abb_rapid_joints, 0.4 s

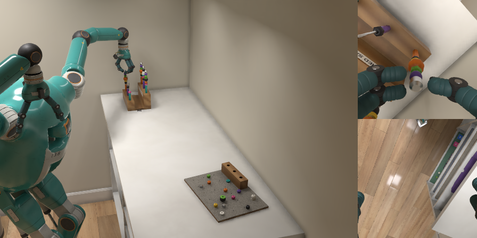R joints 170 100 -92 121 140 -115 4, 278 -284 1166, -1 0 -100, 47 88 0, 126, tips 0 -75 146, 12 74 147, -12 74 147. L joints 87 139 -104 59 -49 81 95, 88 794 968, 1 0 -100, -95 33 -1, 22, tips 0 20 129, 12 -19 131, -12 -19 131. Torso joints 394. Base. Camera 1095 -1332 1772, -27 86 -43, 95 30 0
T_ROB_R: MoveAbsJ [170.0,99.8,-91.5,121.4,139.8,-115.4,3.8], vmax, fine, tool0;
T_ROB_R: g_MoveTo 126.1;
T_ROB_R: Set_thumb [0.0,-74.9,145.6];
T_ROB_R: Set_index [11.5,73.6,146.7];
T_ROB_R: Set_middle [-11.5,73.6,146.7];
T_ROB_L: MoveAbsJ [86.7,138.9,-104.3,59.4,-48.9,81.0,94.8], vmax, fine, tool0;
T_ROB_L: g_MoveTo 21.9;
T_ROB_L: Set_thumb [0.0,19.7,128.9];
T_ROB_L: Set_index [11.5,-19.3,130.5];
T_ROB_L: Set_middle [-11.5,-19.4,130.5];
Set_torso [394.4];
Set_base [0.0,0.0,0.0];

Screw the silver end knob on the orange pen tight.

T_ROB_R: MoveAbsJ [169.8,99.9,-91.6,121.5,139.7,-115.2,3.7], vmax, fine, tool0;
T_ROB_L: MoveAbsJ [83.2,138.8,-104.3,60.3,-45.9,79.2,118.1], vmax, fine, tool0;
T_ROB_L: g_MoveTo 11.0;
T_ROB_L: Set_thumb [0.0,14.1,129.2];
T_ROB_L: Set_index [11.5,-12.9,130.4];
T_ROB_L: Set_middle [-11.5,-13.0,130.4];
Set_base [0.1,-0.2,0.0];
